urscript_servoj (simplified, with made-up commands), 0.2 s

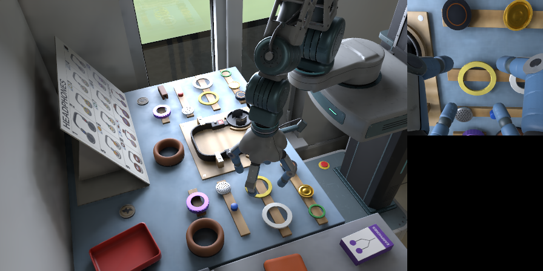R joints -8 -31 15 137 0 28 -7, 434 191 47, 0 0 -100, 69 72 0, 90, tips 0 -54 157, 54 0 157, 0 55 157, -54 0 157. Torso joints 554. Camera 716 716 768, -19 -69 -70, -95 31 -5
servoj([-0.1405, -0.5384, 0.2558, 2.3930, 0.0027, 0.4927, -0.1275])
rq_move(112)
set_thumb([0.000, -0.054, 0.157])
set_index([0.054, 0.000, 0.157])
set_middle([0.000, 0.055, 0.157])
set_ring([-0.054, 0.000, 0.157])
set_torso([0.554])

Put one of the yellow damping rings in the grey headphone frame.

servoj([-0.1413, -0.5362, 0.2778, 2.3881, 0.0027, 0.4751, -0.1289])
rq_move(111)
set_index([0.055, 0.000, 0.157])
set_ring([-0.055, 0.000, 0.158])
